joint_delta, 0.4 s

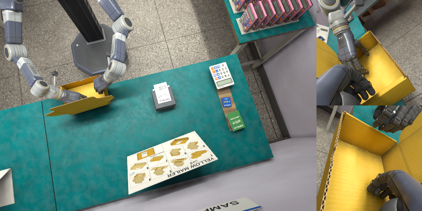R joints 17 64 -55 52 73 -71 -45, 626 -61 797, 1 0 -100, 40 92 0, 69, tips 15 4 124, 21 88 125, 5 88 125, -13 90 122, -28 91 108. L joints 17 73 -41 44 77 -95 -69, 610 120 876, 0 -1 -100, -4 100 -1, 25, tips 15 -26 124, 21 -67 125, 4 -67 125, -12 -67 121, -27 -69 109. Torso joints 465. Base. Camera 1005 338 1937, -19 4 -98, 25 97 0

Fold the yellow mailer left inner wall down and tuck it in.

R495492494485495505491499t500502500i500501500m500500501r500500500l500500500 L498492499483495509482501t500500500i500500499m500499500r499499500l500499500 T499 B500500500
